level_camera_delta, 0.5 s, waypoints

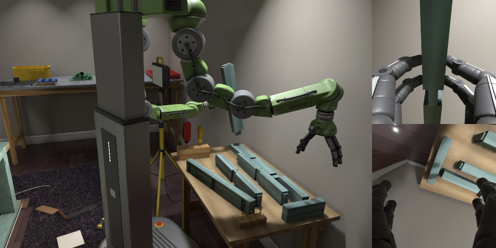R 515 460 1014, 0 100 0, -63 0 77, 126, tips 18 -74 147, 18 74 147, -18 74 147, -18 -74 147. L 247 359 1672, 86 -28 43, 45 1 -89, 28, tips 18 22 146, 18 -22 145, -18 -23 146, -18 22 145. Base. Camera 743, 0 31 95, 100 -1 0

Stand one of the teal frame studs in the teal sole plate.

R500500500 L549521533487517527485t500472487i500539480m500539480r500462480 B500500500
